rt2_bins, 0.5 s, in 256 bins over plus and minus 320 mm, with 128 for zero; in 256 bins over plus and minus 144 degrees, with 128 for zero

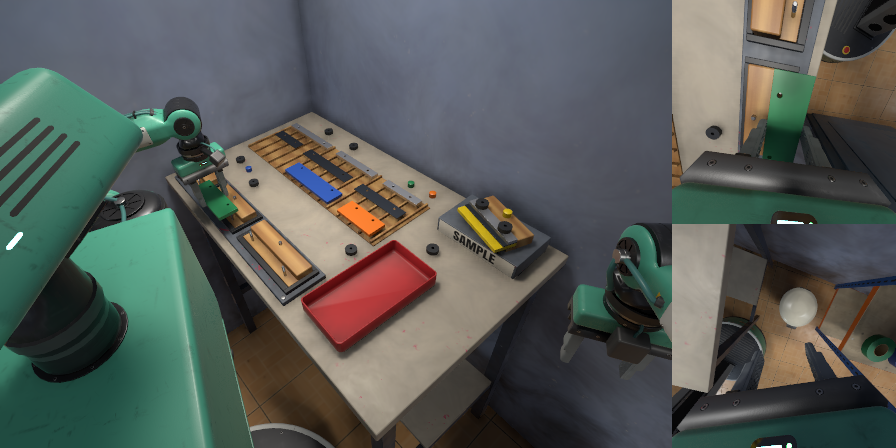R 604 -151 120, 0 -1 -100, 70 -71 1, 61. L 182 553 74, 0 -1 -100, -96 -26 0, 49. Base. Camera 216 -269 652, 23 69 -68, 92 -39 -9

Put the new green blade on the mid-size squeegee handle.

0 128 128 128 128 128 128 115 128 128 126 128 128 128 163 128 128 128
